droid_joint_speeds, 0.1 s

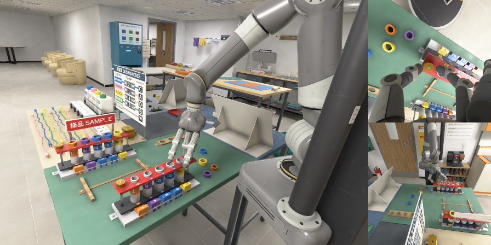R joints -62 9 -24 129 -4 51 -119, 353 259 950, -3 3 -100, -74 68 4, 32, tips 0 -29 176, 30 125 157, 0 26 178, -30 125 157. Torso joints 725. Base. Camera -275 549 1347, 86 -35 -37, -35 -94 8

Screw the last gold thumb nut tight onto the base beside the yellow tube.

[0.28, 0.09, 0.32, -0.03, -0.09, 0.01, -1.80, 0.85, 0.000, 0.020, 0.000, 0.000, 0.000, 0.000, 0.000, -0.020, 0.000, 0.000, 0.000, 0.000, 0.000, 0.000, 0.000, 0.00]
